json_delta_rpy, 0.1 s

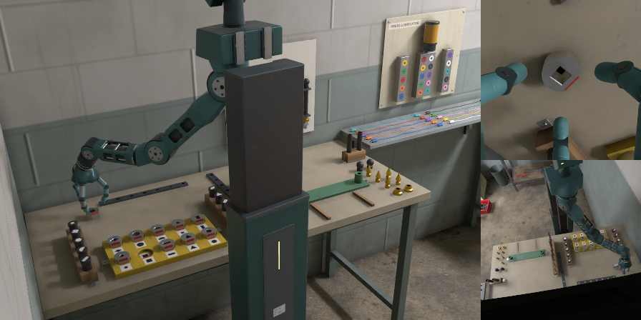R 526 360 68, -1 -1 -100, -92 -40 1, 78, tips 0 -47 152, 41 24 152, -41 24 152. Base. Camera -1204 762 990, 77 -48 -42, -54 -84 -3

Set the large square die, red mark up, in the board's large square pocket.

{}
